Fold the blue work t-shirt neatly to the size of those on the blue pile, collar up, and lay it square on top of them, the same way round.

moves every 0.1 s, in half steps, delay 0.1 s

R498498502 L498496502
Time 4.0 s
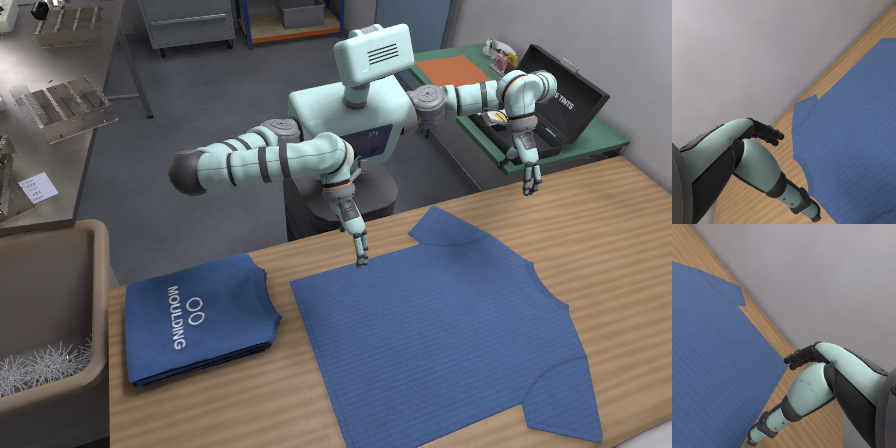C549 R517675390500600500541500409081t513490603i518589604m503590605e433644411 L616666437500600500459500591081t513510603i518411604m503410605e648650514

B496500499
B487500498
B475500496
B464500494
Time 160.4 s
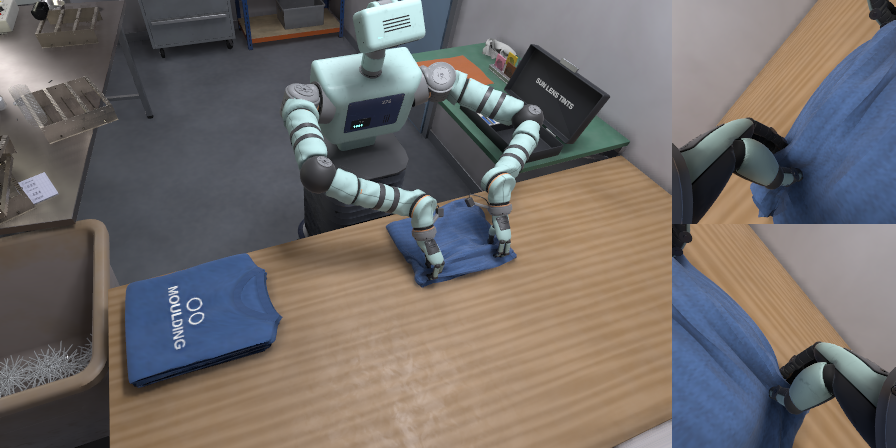C549 R578742421501600499539499408005t514532603i517548605m502549604e497673444 L628742442501600499470501595021t513475605i518440605m504442606e659685528

Lt505463479i499525491m500515494
Lt504469481
Rt503532482 Lt504471483
hold
Lt504471482i501521491m501511496
Lt504470482
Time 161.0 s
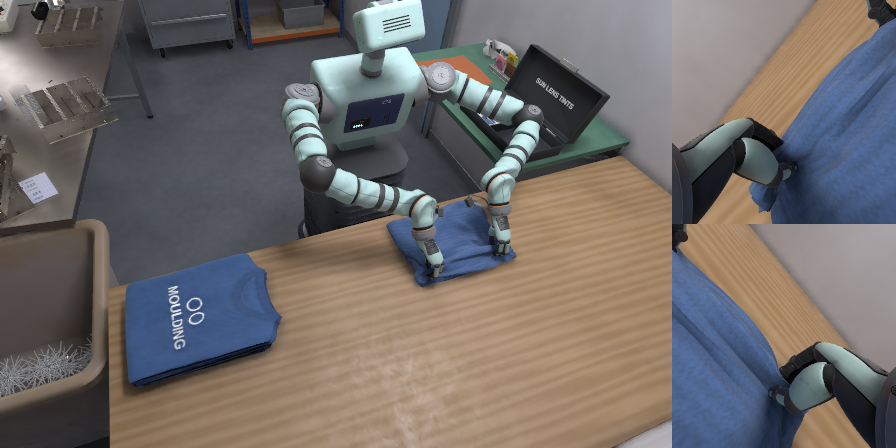C549 R577742421501600499539499408005t515531603i518548605m504549605e497673444 L628742442500600500470500595006t514466603i516446604m503447604e659686528

Lm501512496
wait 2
Lm500512495
R499506504 L498502500t502469481
R499500504 L498494502i496521491
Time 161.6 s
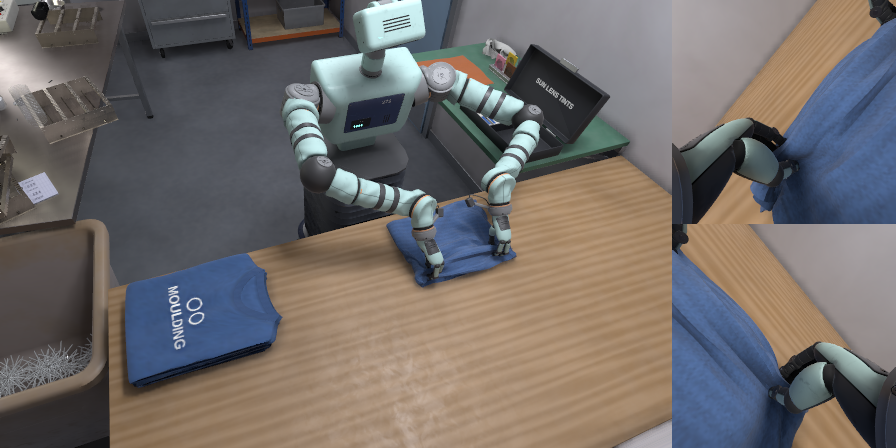C549 R577742421501600499539499408005t515532603i518548605m504549605e497673444 L628742442501600500469500595006t516466603i521447604m504448604e659685528

R497490505 L498486502
R497480505500500502500 L498478502500502500500
R497472505i498475487m500486493 L497470505498502500500
R497468505498498500500 L497466505
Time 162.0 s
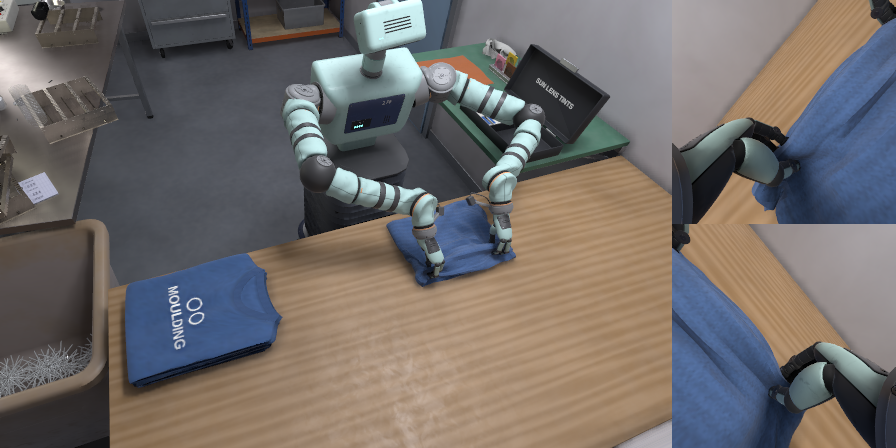C549 R577740421500600500539500408004t515532603i518549605m504549605e497671444 L629740442500600500470500595005t517466603i523448604m504449604e659684528

R497466505 L497464505498500498500m500511495
R497468505498500498500 L497466505496500499500t501468480
R497470507t504533481 L495468505496500499500
R495472507496500499500 L495472505496500499500
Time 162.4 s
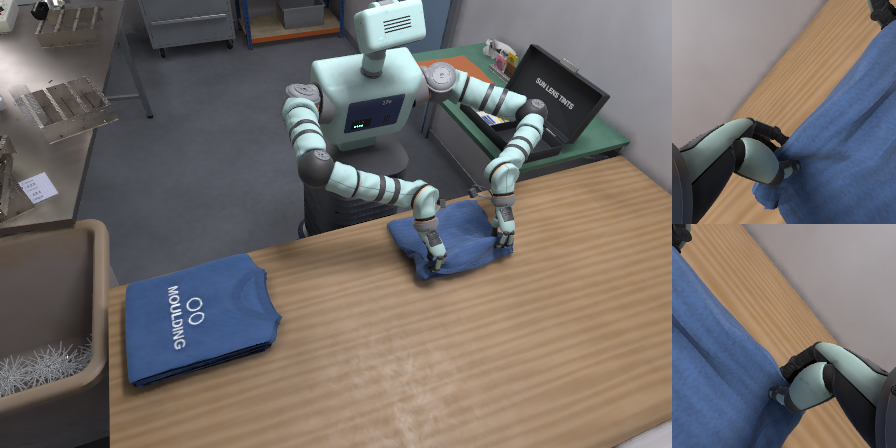C549 R577733422500600498540498408004t514532603i518548605m503548605e495667444 L628733443501600498470502595005t517467603i524448604m504449604e660681530

R495474505495500497500 L497474507496500499500
R497478505495500497500 L497478507
R497484505 L497482505498500498500
L496488503
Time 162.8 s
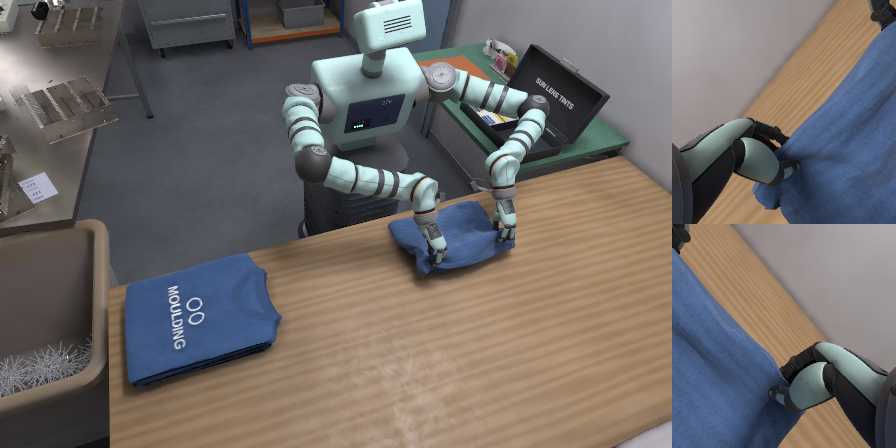C549 R577728422502600495540495408004t514532603i518548605m503548605e494664444 L628728444502600495470505595005t517466603i524448604m504449604e661678531

R498496502
hold
hold
hold
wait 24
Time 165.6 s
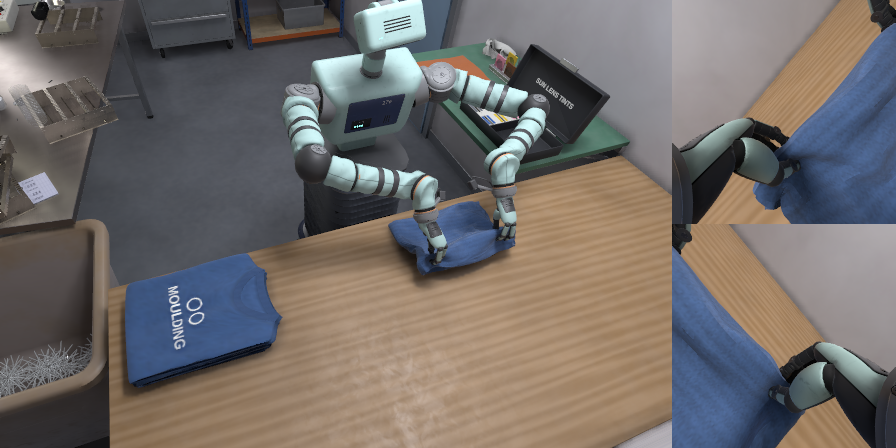C549 R577727423502600495540495408004t514532603i518548605m503548605e494664444 L628727444502600495470506595005t517466603i524448604m504449604e661678531

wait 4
R495486505498500498500 L497486505498500498500
R494474509496502499500 L496474509496500499500
R494466511496502499500 L494466511
R494462513 L492462514498500498500
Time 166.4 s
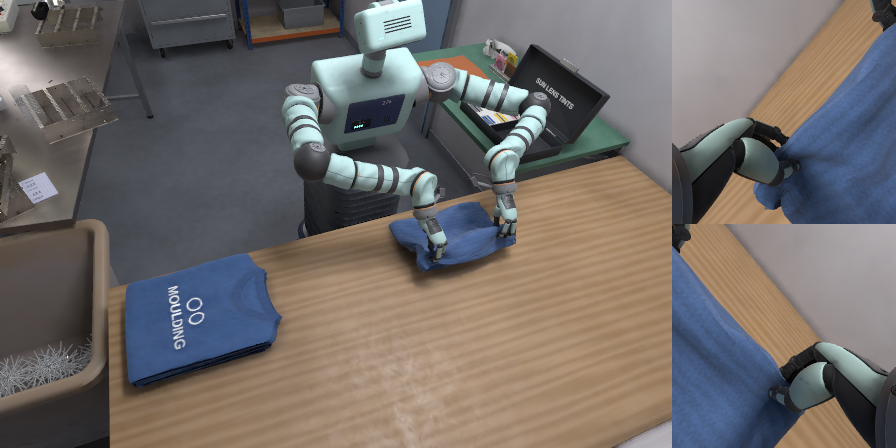C549 R576724424502600493539493408004t514532603i518549605m503548605e493662444 L627723445502600493470508595005t517466603i524448604m504449604e661677532

R494458513498500498500e497472505 L494458513496500499500
R494454513496502499500i498474486 L494454513496500499500
R492450514496502499500 L494450513496500499500
R492448512496502499500 L494450511496498499500
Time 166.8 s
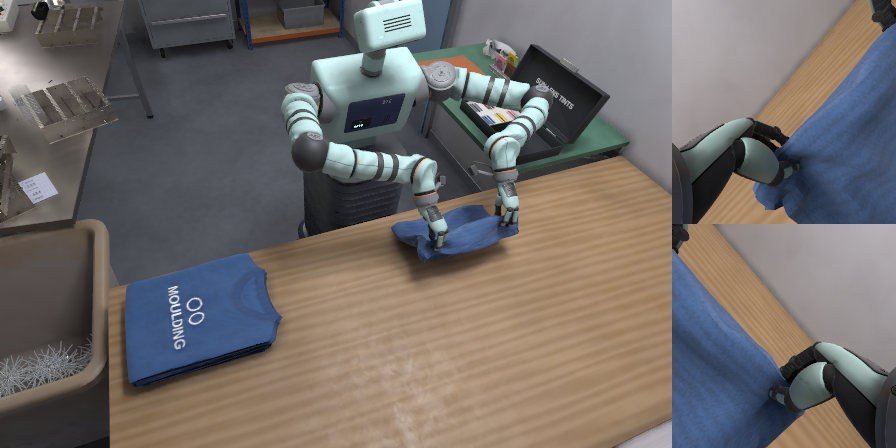C549 R576715426503599490538490408004t514532603i518548605m503548605e492656445 L626715447503599490470511595005t517466603i524448604m504449604e662672534

R496448509495502497500 L494448509496498499500
R496448509495502497500m501486493 L493448507496500499500t501468481
R496448509496502499500 L495448507496500499500i493520491
R495450507496500499500 L495450507496498499500
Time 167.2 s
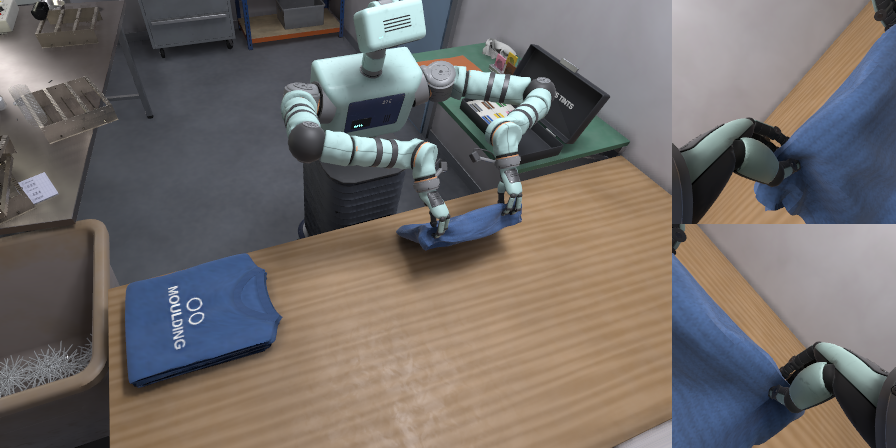C549 R575704428505599487537486408004t514532603i518548606m501548605e491649446 L626704449504599487469514594005t517466603i524448604m504449604e663667536

R497454505496500499500 L497454505496498499500m500512495
R496458503496502499500 L496458503
R496464503 L496464503498500498500i494521491
R496470503498502498500 L496470503t501468480i494522490
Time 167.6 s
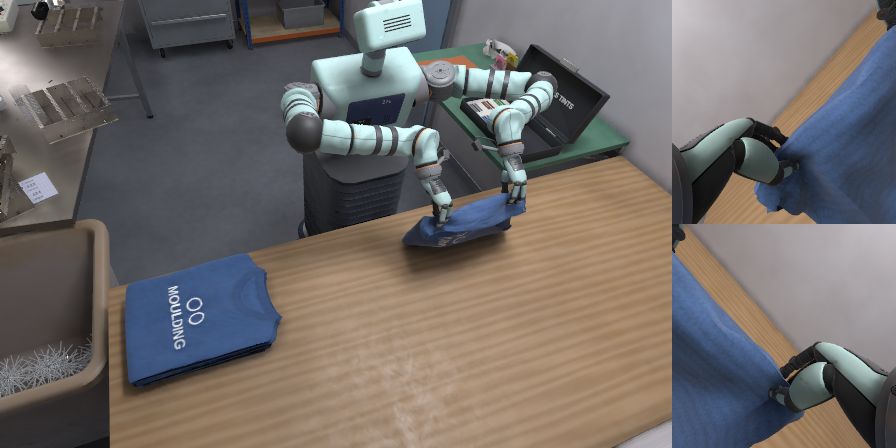C549 R575695429506599484536483408004t514532603i518548606m500547605e490644448 L626695450505599484468516593005t517466603i523447605m504449605e662663537

R496482503 L496482503498498498500
L498492502
R498496502 Lt502469481
Li503523490
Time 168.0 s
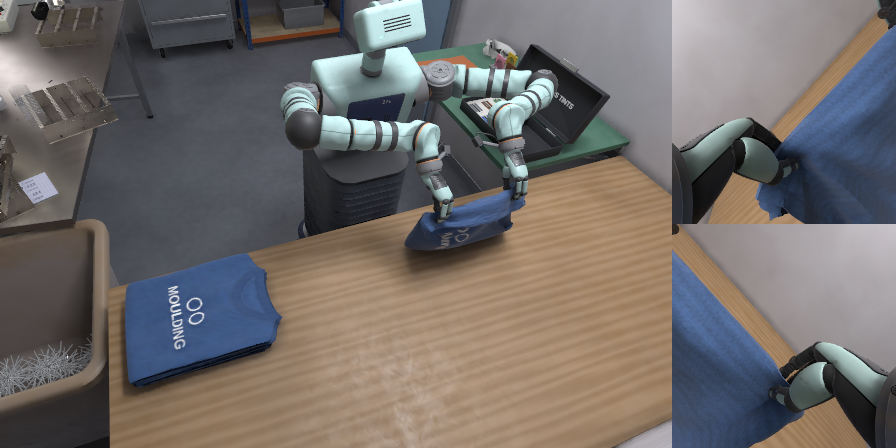C549 R575692429506598483535482408004t514532603i518548606m500547605e489642449 L626692450506598483467518593003t516465603i514446604m503451604e662661537

hold
hold
hold
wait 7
R496486499498500500500 L496486499
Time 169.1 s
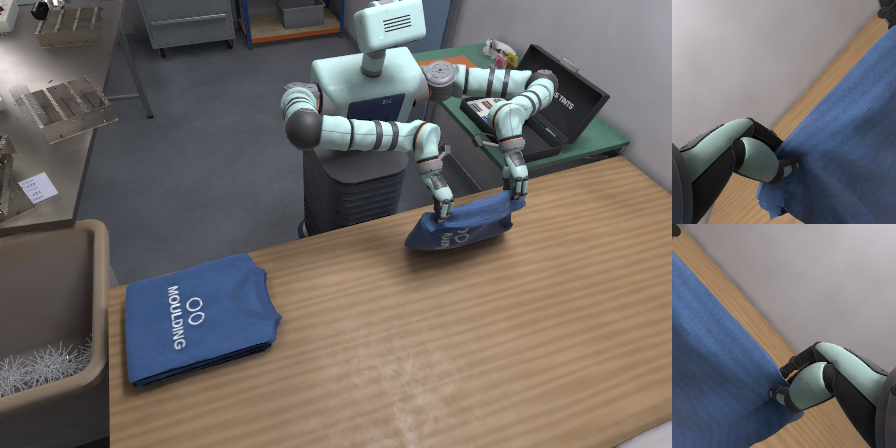C549 R575692429506598483535482408004t514532603i518548606m500547605e489642449 L626692450506598483467518593003t517465603i516446605m503451604e662661537

R495476495496500499500 L495474495498502498500
R493470493495500497500 L493468493496502499500
R490466492496500499500 L490468492494502499500
R490466488494500499500 L490466488494502499500
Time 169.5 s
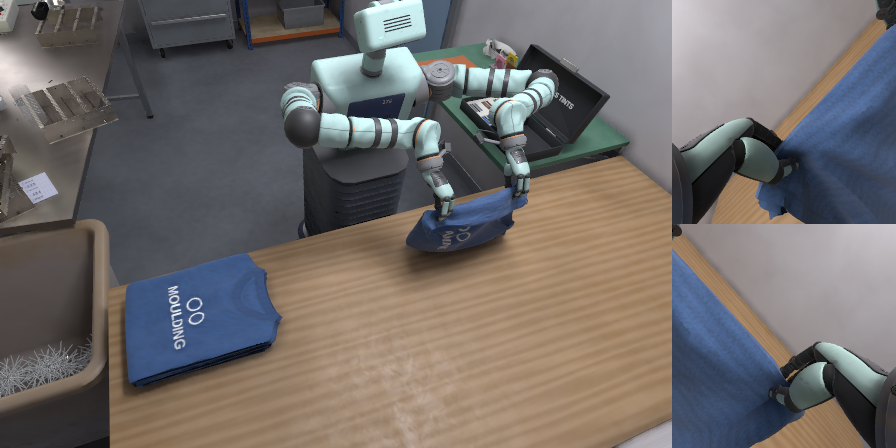C549 R574689427507598481535480409004t514532603i518548606m500547605e488641449 L625689448506598482468519593003t517464603i516446605m503451604e662660536

R489466484493500497500 L489464484493502497500
R486466480493498497500 L486466480493502497500
R484468477493500497500 L484468479491502497500
R481474475491500496500 L483472475491502497500
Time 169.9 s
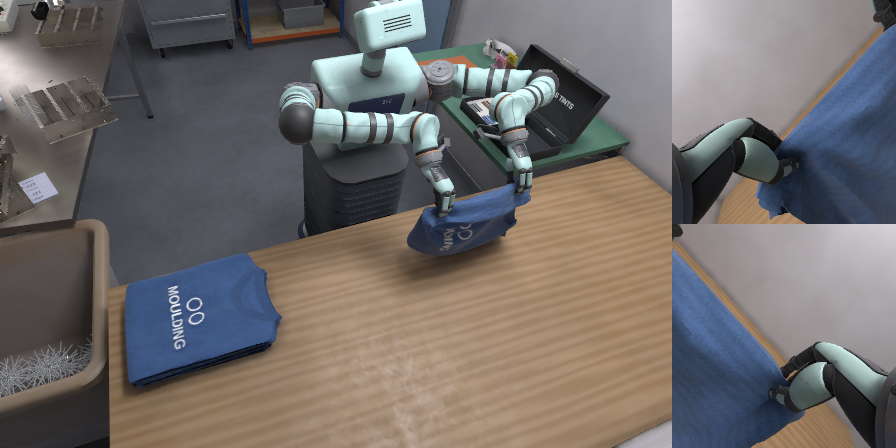C549 R572682423509597477536475410004t514532603i518548606m500547605e485639450 L623682444507597477470524592003t517464603i516446605m503451604e660659533

R481478471491500496500t504533481 L481476471491502497500
R478480465491500497500 L478480465491502497500
R475482462491500497500 L475482462489502498500
R472484458489500496500 L470484459489502496500
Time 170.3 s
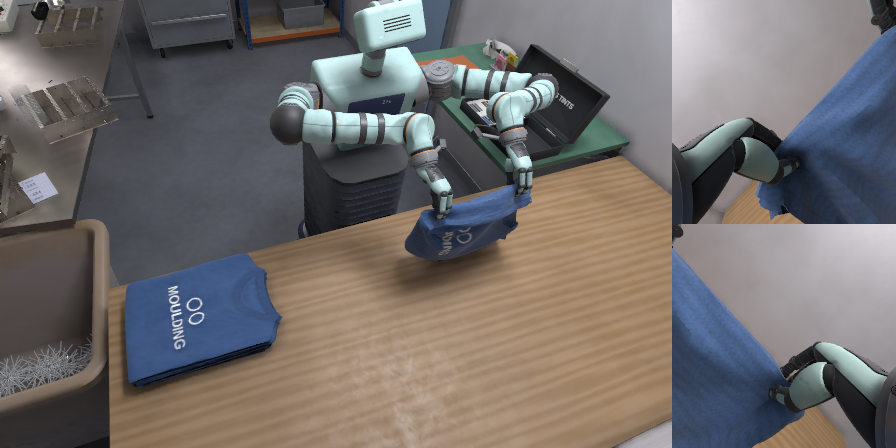C549 R569677416511595471535469412003t514532603i518549606m500547605e480639449 L619677437508595471472530591003t517464603i516446605m503451604e658659526

R469484453489500496500 L470484455489502496500e476502458
R466486449491498496500 L467484451489502498500
R465486449491498496500 L466486447489502498500
R464488448491500496500e471514499 L464488448489502498500
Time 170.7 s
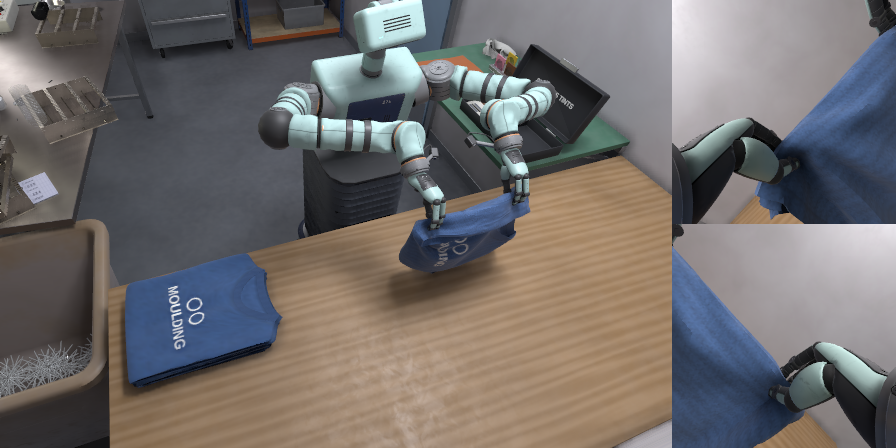C549 R563674405514593465535462414003t514532603i518549606m500547605e473642449 L613674427510593464474537589003t517464603i516446605m503451604e652659517

R464488446491500496500e474510501 L464490448489502498500
R466490447491500497500i498473486 L466490447489502496500
R466490449491500497500 L467490451489502496500i501524489
R467496453491500497500 L470496455491502497500
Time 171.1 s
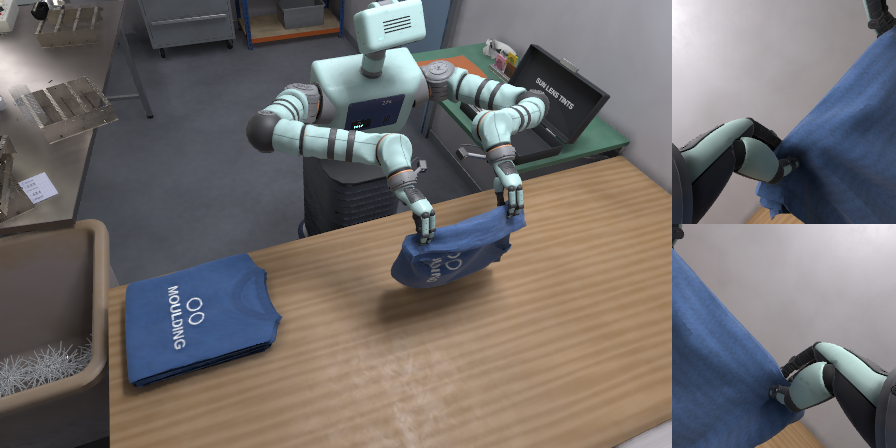C549 R555672393516590459534456417003t515532603i518549606m500547605e467644449 L606672414511590458477544587003t518464603i516446605m503451604e644661507

R470496457491500497500t504533480m504486493 L470496457492500499500
R475494460493500497500i498473485 L473496460492500499500
R478496467493498497500 L478496467494502499500
R487496482t503534480 L489496484t501470481
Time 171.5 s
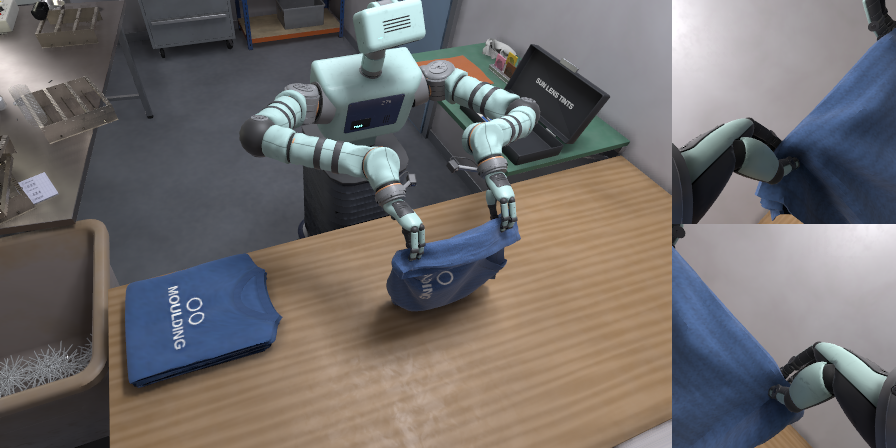C549 R548672382518587455533451419003t515532603i518549606m500547605e463648449 L599672403512587453478549585002t518464603i515446605m503451604e636663499

L496494499498500498500
L501494504
hold
hold
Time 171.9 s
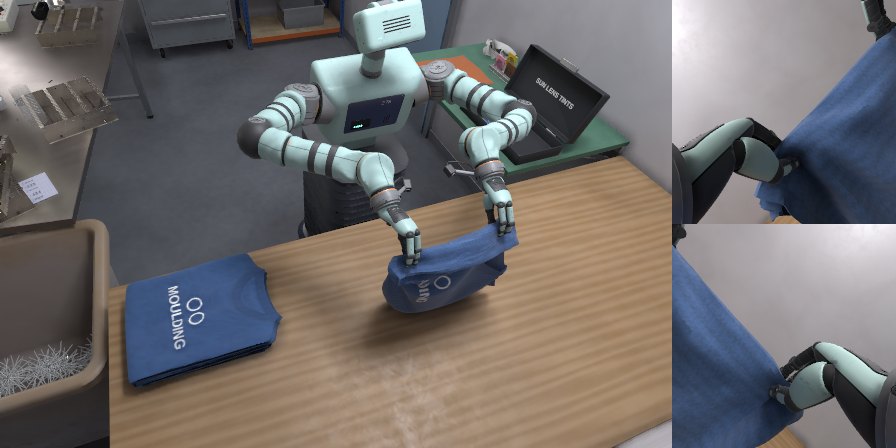C549 R547672379519586453534450420003t515532603i518549606m500547606e461649449 L597672401513587452479550584002t518463603i515446605m503451604e634663498

hold
R503496504 L501498504
L503496506
hold
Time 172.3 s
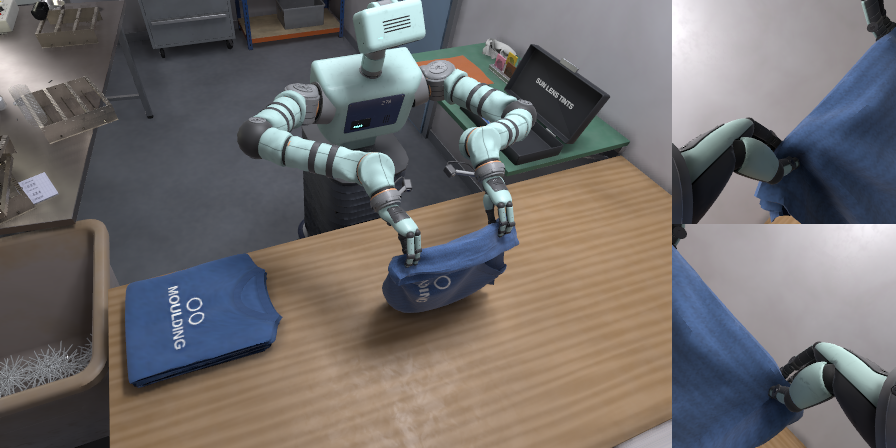C549 R547672379519586453534450420003t515532603i518549606m500547606e462649449 L598672401513587452479550584002t518463603i515446605m503451604e634663498

hold
hold
hold
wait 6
R499488506 L499488506
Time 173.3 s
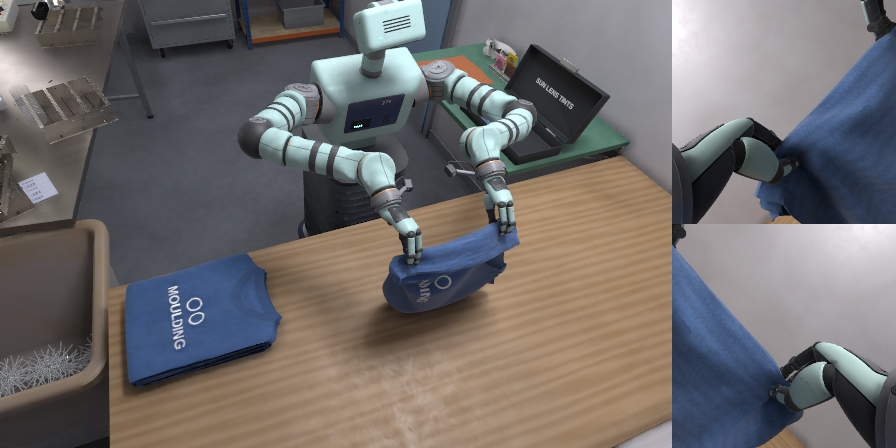C549 R547672380519586453534450420003t515532603i518549606m500547606e462649449 L598672401513587452479550584002t518463603i515446605m503451604e635663498

R497478509502500500500 L497478509
R498468511 L498468511500500502500
R496462513 L498462513
R497460515502502502500 L497460515
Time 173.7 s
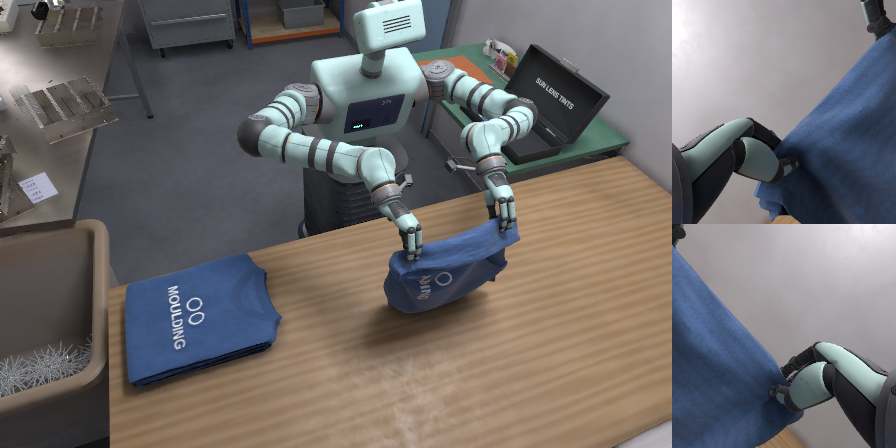C549 R547668381519587454534450420003t514532603i518549606m500547606e462647449 L598668402512587452479549584002t518463603i515446605m503451604e634661498

R495458515 L495458515502498500500e494474503
R497456515 L496456513
R494456513502500500500 L496456513
R496460513 L496460513502500502500
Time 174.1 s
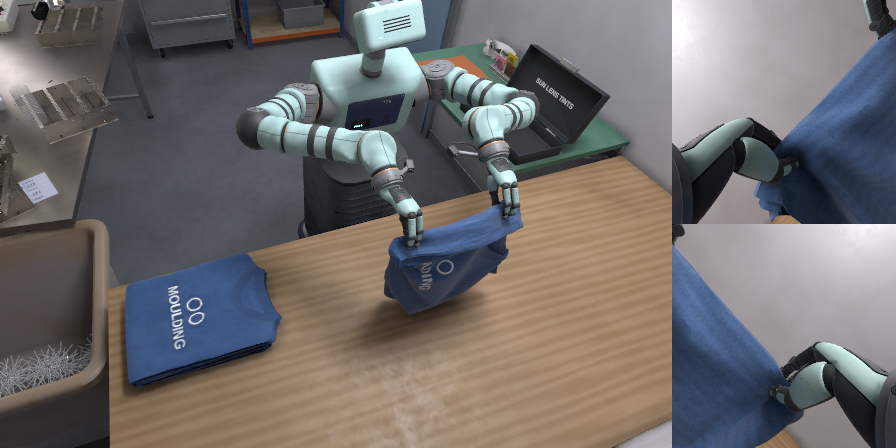C549 R546660383518588455533452419003t514532603i518549606m500547606e461643451 L597660404512587453478548585002t518463603i515446605m503451604e633655499

R496462513 L496464513
R498468511500500502500e507484505 L496468511
R497474509e505486505 L498474511
L499482508
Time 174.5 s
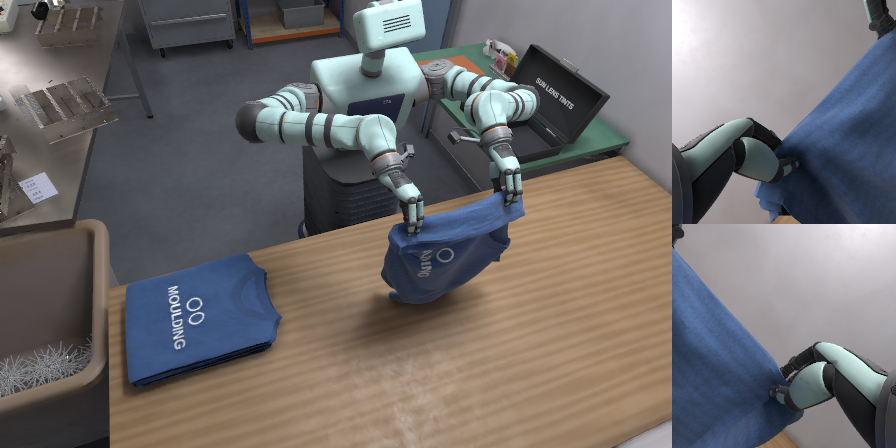C549 R545653385518588456533453418003t514532603i518549606m500547606e461639452 L596653406512588454478547585002t518463603i515446605m503451604e632651499

R499492504
hold
R501496504
hold
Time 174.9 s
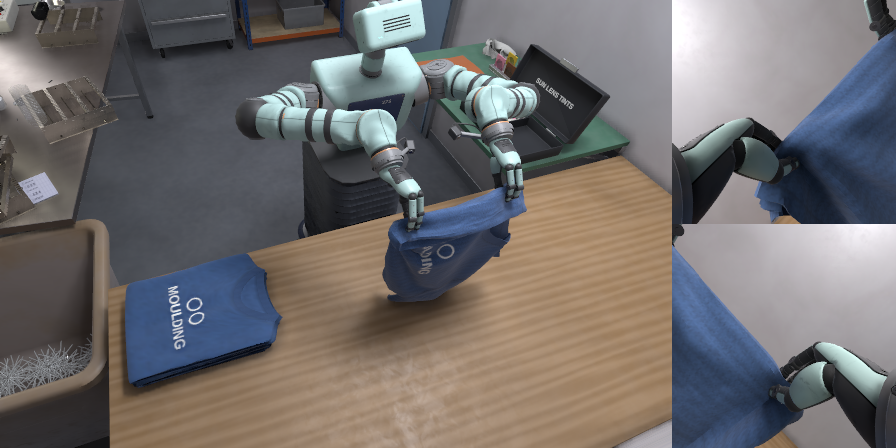C549 R545651385518588457534453418003t514532603i518549606m500547606e461638453 L596651407512588454478547585002t518463603i515446605m503451604e632650499

hold
hold
hold
hold
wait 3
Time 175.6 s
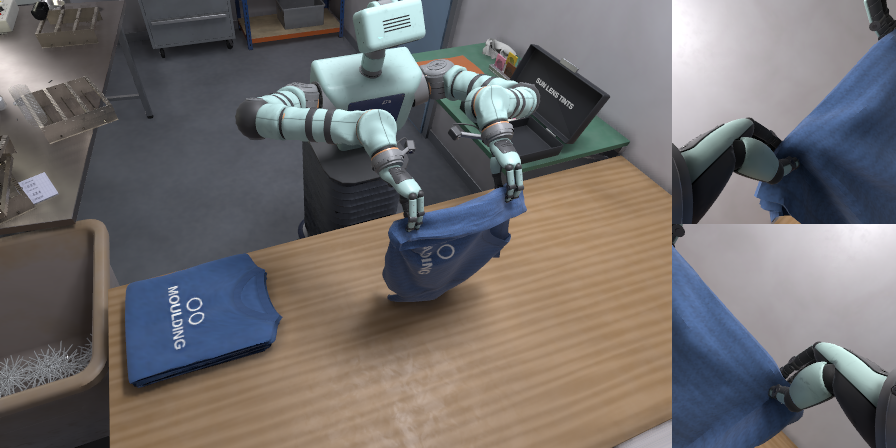C549 R545651386518588456534453418003t514532603i518549606m500547606e461638453 L596651407512588454478547585002t518463603i515446605m503451604e632650499

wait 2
R499486506 L497486507500500500500
R496474511 L496476511
R495468515 L495468517
R495466517 L493464519
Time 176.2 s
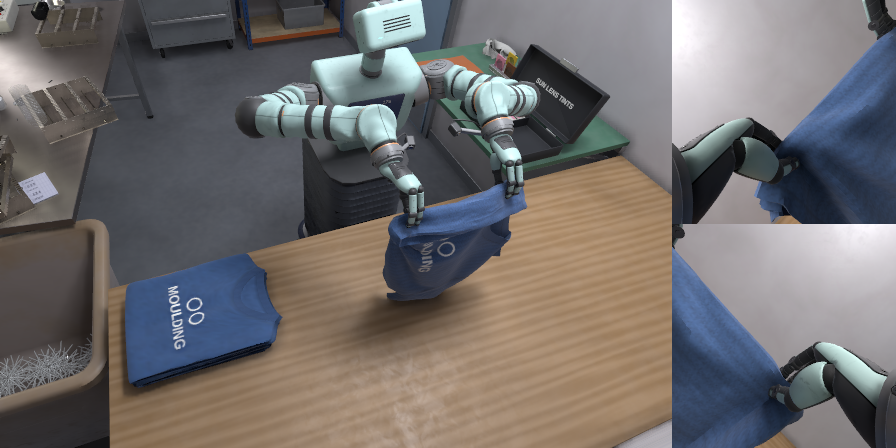C549 R544648387518588456534453418003t514532603i518549606m500547606e461637453 L595648408512588454478547585002t518463603i515446605m503451604e632649499

R494460521 L493460519
R492458522 L494458521
R492456524502500500500 L492456526
R490454526 L490456526500500500500
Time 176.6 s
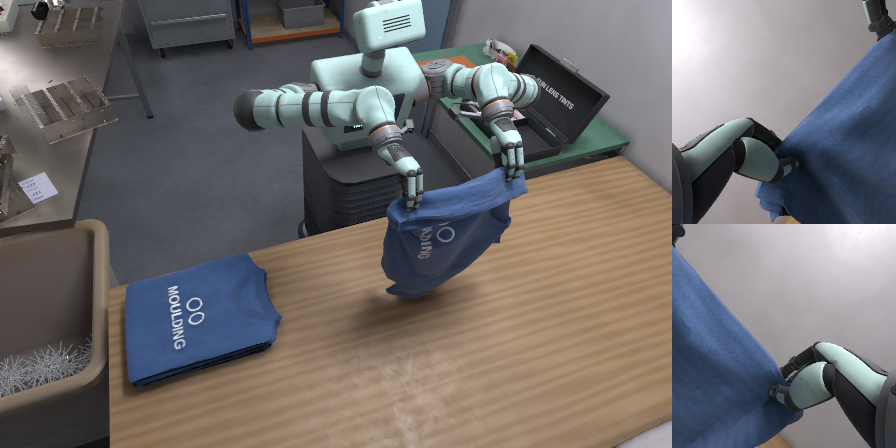C549 R543640390518588457534453418003t514532603i518549606m500547606e460634455 L594640412511588454478547585002t518463603i515446605m503451604e631645500

R491454530 L491454528
R489454530 L491454530
R490454532 L490454532500500500500
R490456534 L490456534
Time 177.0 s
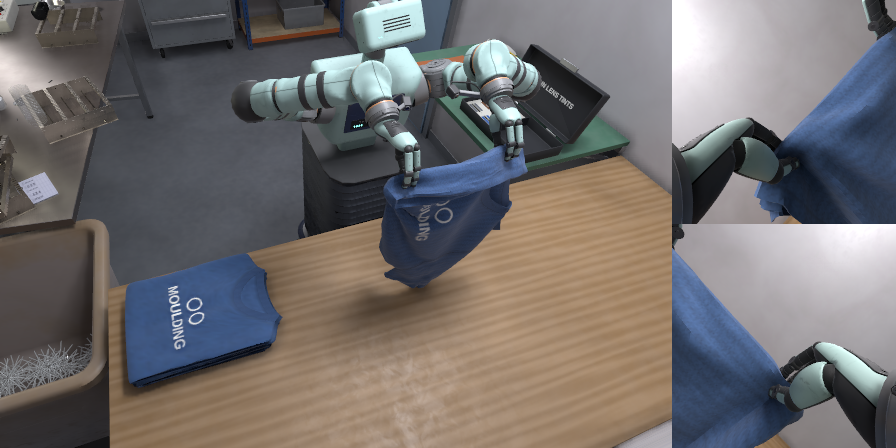C549 R541631396518589457534454418003t514532603i518549606m500547606e459631458 L592631417511588455478547586002t518463603i515446605m503451604e630640502

R488458535 L490458534
R488460535 L488460535
R488462533 L488462535
R490466532 L488466535
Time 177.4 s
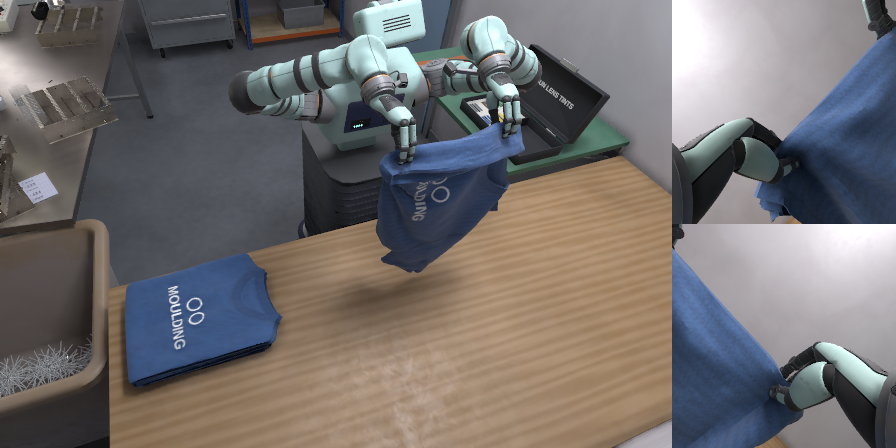C549 R538622403518589457533454418003t514532603i518549606m500547606e458627461 L589622424511588455478547586002t518463603i515446605m503451604e628634504

R492470532 L490468532
R491472530 L491472528
R490476526e496486513 L492476526
R492478522 L494482523
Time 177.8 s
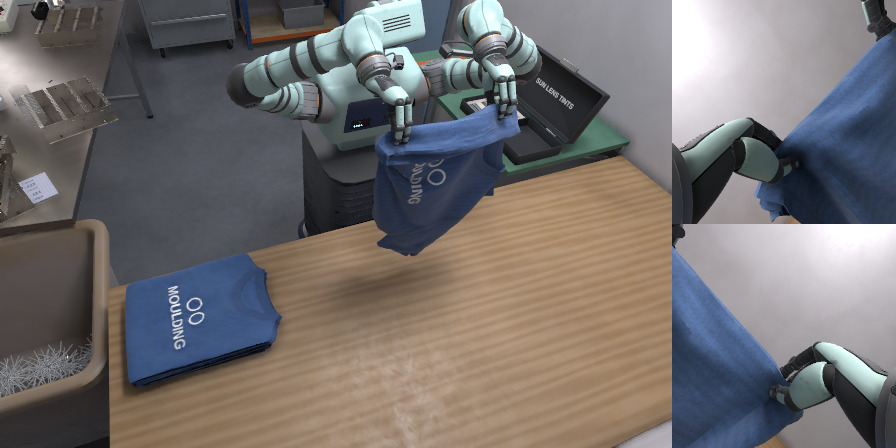C549 R536617409518589457534454418003t514532603i518549606m500547606e457624463 L587616430511588455478547586002t518463603i515446605m503451604e627630507

R496486513 L497488515
R499494506 L499494506
hold
hold
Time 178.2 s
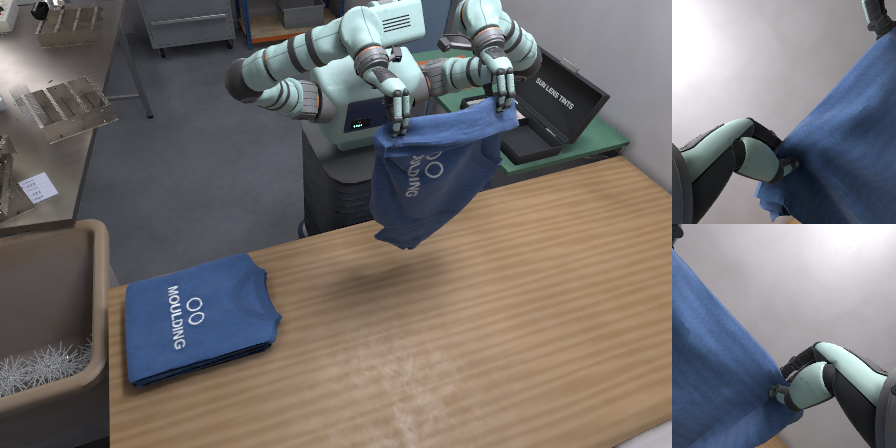C549 R535615411518589457534454418003t514532603i518549606m500547606e456623465 L586615432511588455478547586002t518463603i515446605m503451604e627628508

L501496504
hold
hold
hold
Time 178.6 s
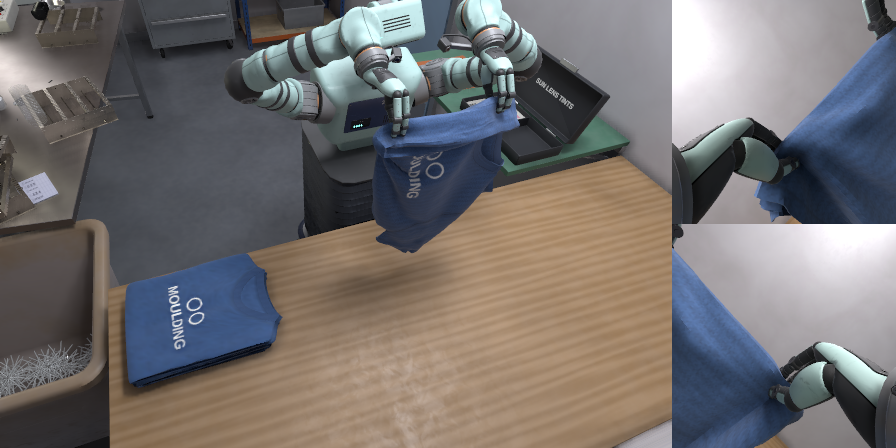C549 R535615411518589457534454418003t514532603i518549606m500547606e456623465 L586615432511588455478547586002t518463603i515446605m503451604e627628508

hold
hold
hold
hold
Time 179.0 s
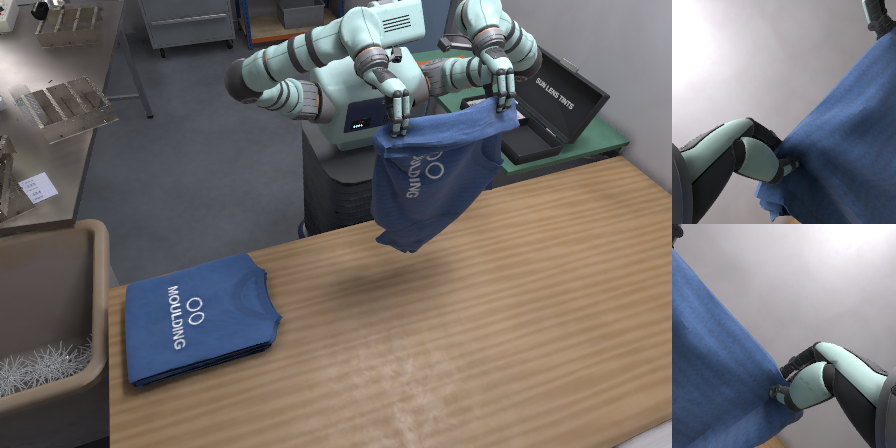C549 R535615411518589457534454418003t514532603i518549606m500547606e456623465 L586615432511588455478547586002t518463603i515446605m503451604e627628508

hold
hold
R501496504
hold
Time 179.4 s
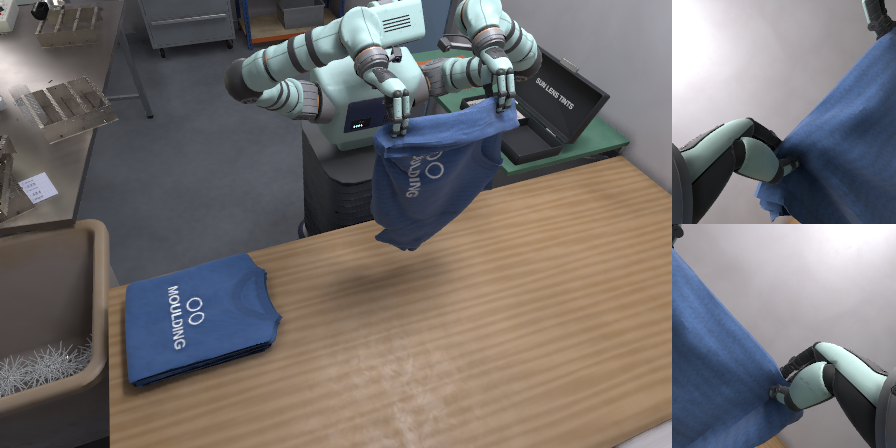C549 R535615411518589457534454418003t514532603i518549606m500547606e456623465 L586615432511588455478547586002t518463603i515446605m503451604e627628508

hold
hold
hold
hold
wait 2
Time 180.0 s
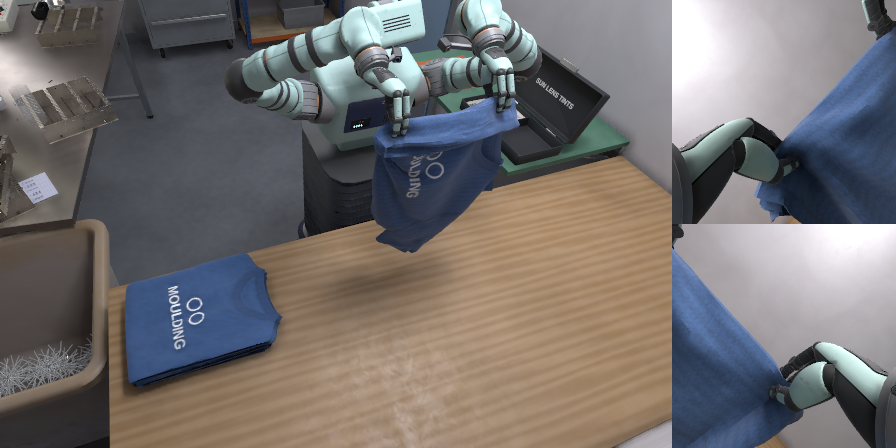C549 R535615411518589457534454418003t514532603i518549606m500547606e456623465 L586615432511588455478547586002t518463603i515446605m503451604e627628508

hold
hold
hold
R497488509 L497488509
R497480515498500500500 L497480515
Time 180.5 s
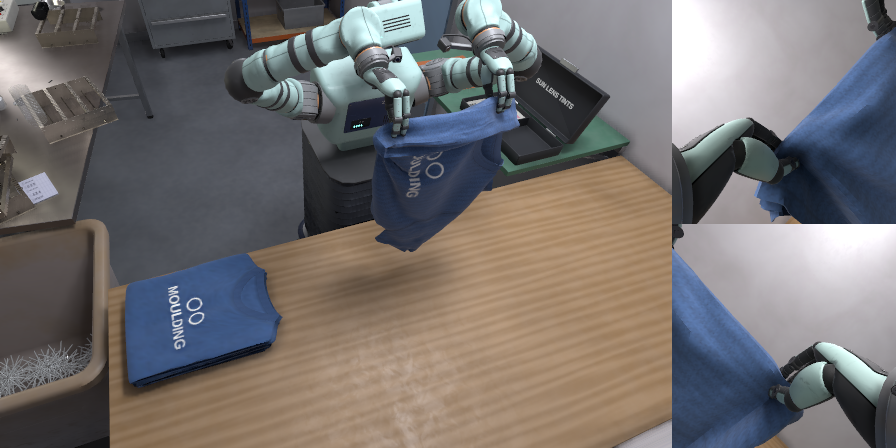C549 R535615411518589457534454418003t514532603i518549606m500547606e456623465 L586615432511588455478547586002t518463603i515446605m503451604e627628508

R496474521 L495474519
R494472523i498472485 L494472521
R494476521 L494474521
R495480517498500500500 L495478517
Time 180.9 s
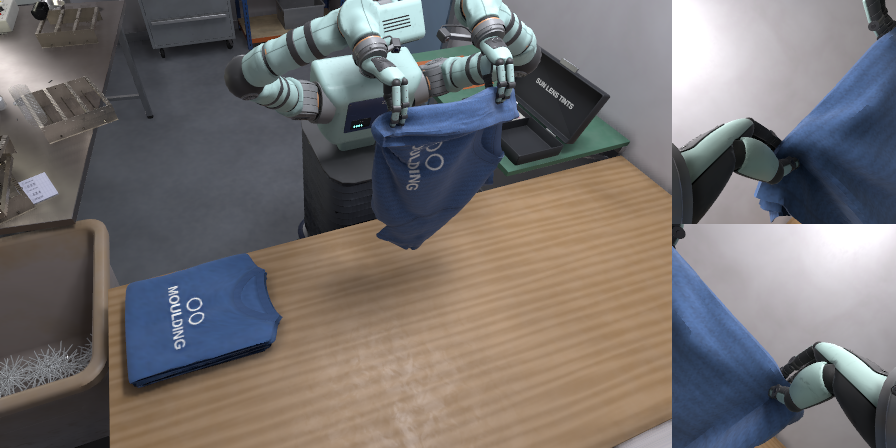C549 R534610414518588457534453418003t514532603i518549606m500547606e456621467 L585610435511588455478547586002t518463603i515446605m503451604e626625509

R497488509
R501494504 L501494504
hold
hold
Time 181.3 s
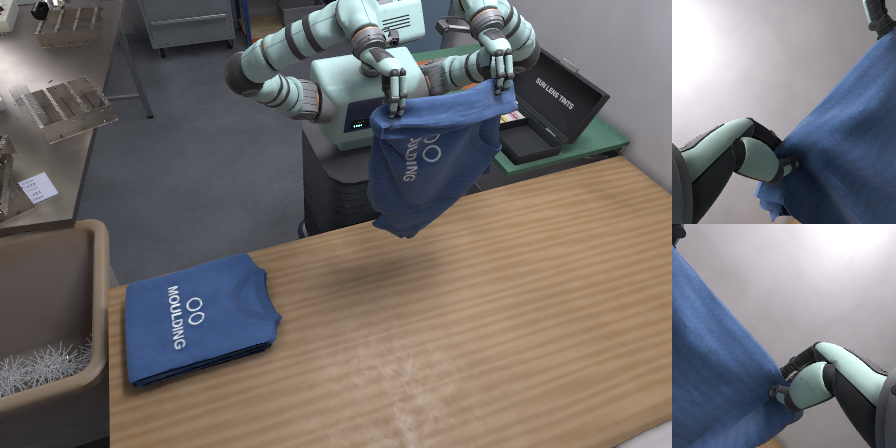C549 R533608416518588456534453419003t514532603i518549606m500547606e456620467 L584608437511588455478547586002t518463603i515446605m503451604e625624510

hold
hold
B500497500
B499492500
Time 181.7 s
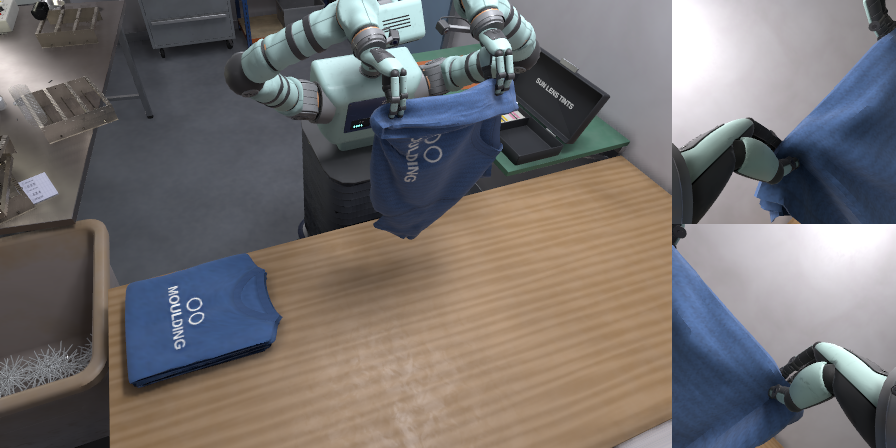C549 R533608416518588456534453419003t514532603i518549606m500547606e456620467 L584608437511588455478547586002t518463603i515446605m503451604e625623510

B498485500
L490496502500500498500 B497477500
B496470500
B495463500
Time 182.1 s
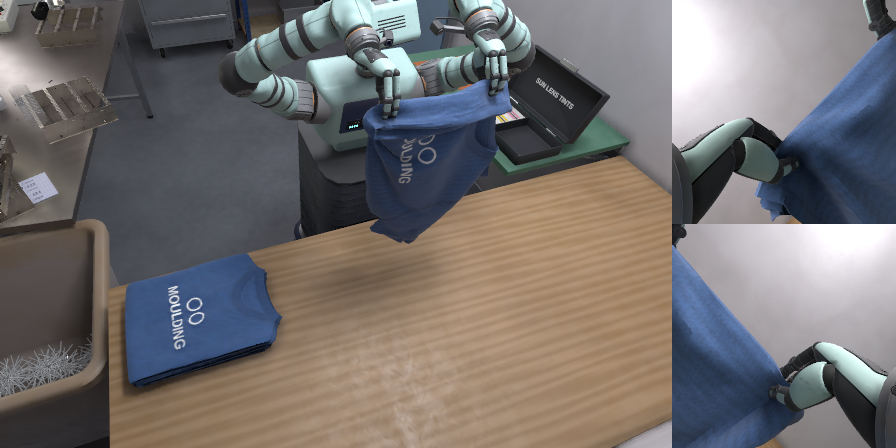C549 R529608415517588456534453419003t514532603i518549606m500547606e450620466 L580608436511588455478547586002t518463603i515446605m503451604e619623509

B494457500
B494452500
B493447500
B492442500
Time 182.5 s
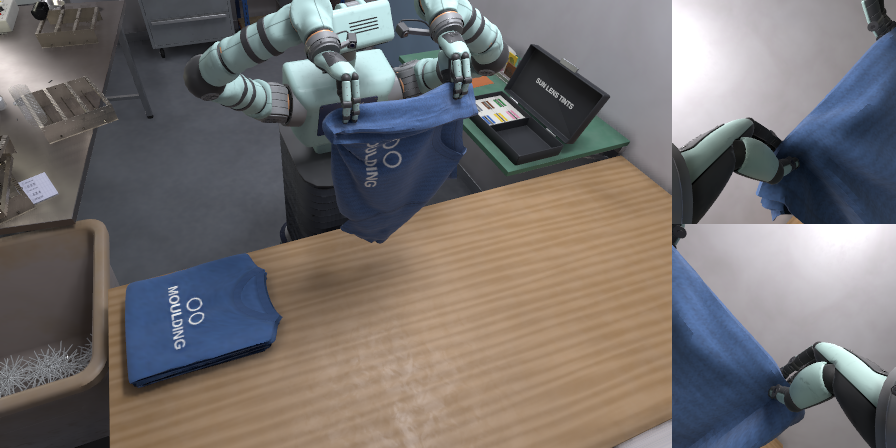C549 R510608411518588456534453419003t514532603i518549606m500547606e432620462 L560608432512588455478547586002t518463603i515446605m503451604e601623505

B492438499
B492435499
B491432500
B491430500
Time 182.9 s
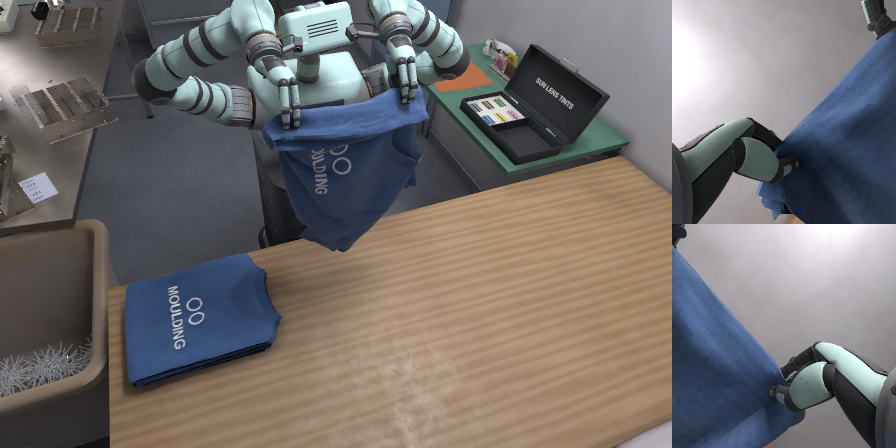C549 R483608405518588456534453419003t514532603i518549606m500547606e405620456 L534608425512588455479547586002t518463603i515446605m503451604e574623498

B491429500
B491430500
B491431500
B491432499
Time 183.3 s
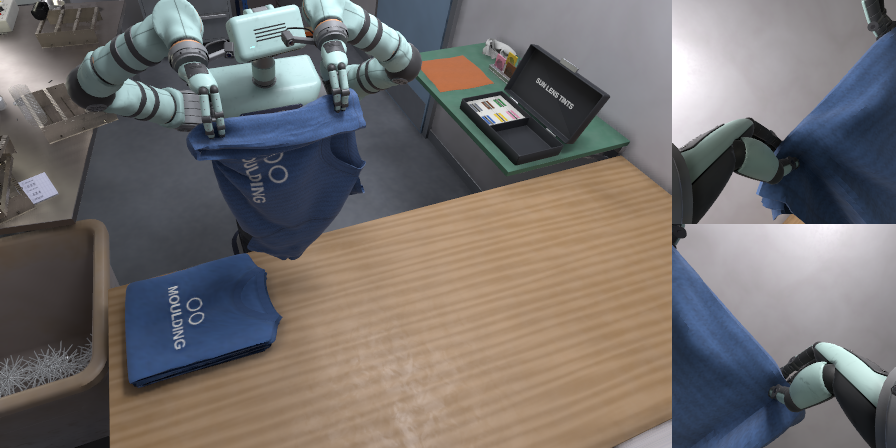C549 R452608397518588456534453419003t514532603i518549606m500547606e374620449 L503608418512588455479547586002t518463603i515446605m503451604e544623491

B491434499
B492437500
B492441500
B493445500
